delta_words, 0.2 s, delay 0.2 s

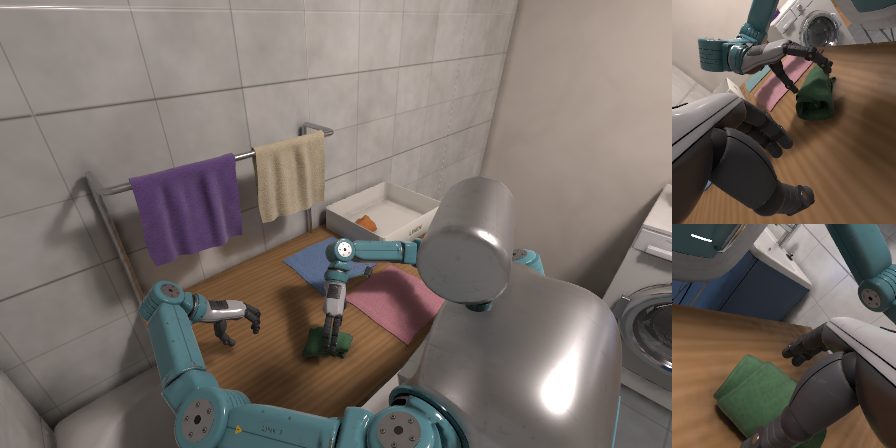R -11 711 613, -5 97 -22, -21 -23 -95, 96, tips 15 -9 124, 22 102 126, 4 103 125. L -241 664 573, 17 98 10, -84 20 -50, 46, tips 15 -16 124, 21 -77 125, 4 -77 125. Base. Camera 762, -1 51 86, 100 1 0

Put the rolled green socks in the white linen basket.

R right 1 down 24 tipaway 0t500499501i500501500m500500500 L right 0 open 1t500500500i500499500m500500500
